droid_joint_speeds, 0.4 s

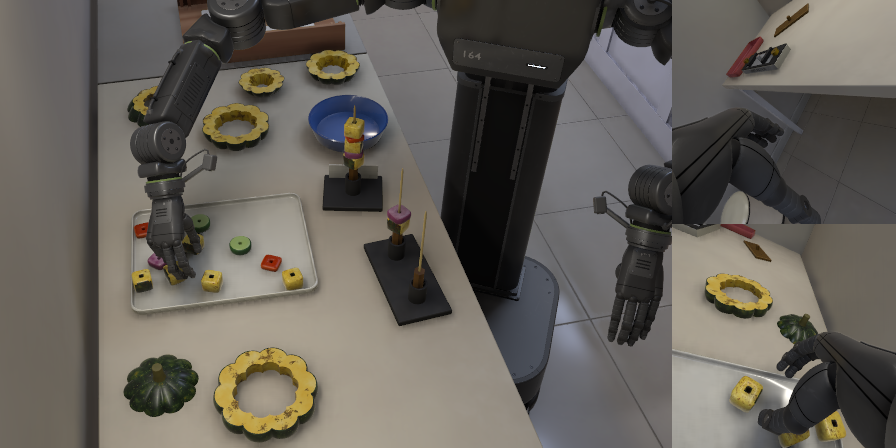R joints 75 64 -93 64 122 -40 -22, 589 -425 865, -5 29 -96, 99 16 0, 46, tips 13 10 104, 20 68 105, 6 68 106, -9 33 56, -18 33 50. L joints 51 65 -64 119 42 -66 57, 502 259 886, 0 0 -100, -100 0 0, 81, tips 13 10 103, 18 -89 104, 3 -90 105, -11 -90 102, -24 -88 86. Torso joints 705. Base. Camera 1397 91 1850, -68 -22 -70, -31 95 0

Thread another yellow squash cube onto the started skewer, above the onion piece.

[-0.13, -0.04, -0.07, 0.13, -0.14, 0.29, 0.23, 0.44, 0.000, 0.000, 0.000, 0.000, 0.000, 0.000, 0.000, 0.000, 0.000, 0.000, 0.000, 0.000, 0.000, 0.000, 0.000, 0.00, 0.00, 0.00, 0.00, 0.00, 0.00, 0.00, 0.00, 0.000, 0.000, 0.000, 0.000, 0.000, 0.000, 0.000, 0.000, 0.000, 0.000, 0.000, 0.000, 0.000, 0.000, 0.000, 0.000, 0.000, 0.000, 0.000]
